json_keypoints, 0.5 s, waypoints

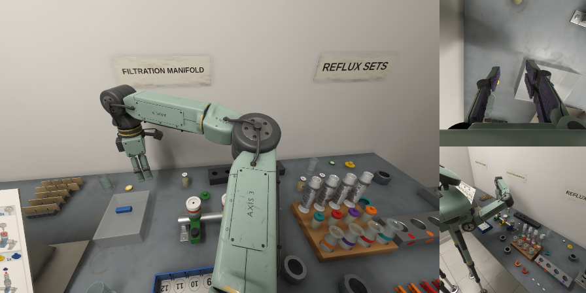R 700 215 963, -1 -1 -100, -95 -30 1, 46. Base. Camera 244 -7 1353, 83 -7 -55, -8 -100 0
{"arm": {"points": [701.2, 215.6, 1082.7, 731.4, 224.7, 962.3, 668.7, 204.8, 963.0]}, "base": [0.0, 0.0, 0.000]}

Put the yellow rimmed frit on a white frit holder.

{"arm": {"points": [728.6, 308.9, 1021.4, 760.1, 318.5, 901.4, 697.4, 298.7, 901.4]}, "base": [0.0, -0.2, 0.000]}
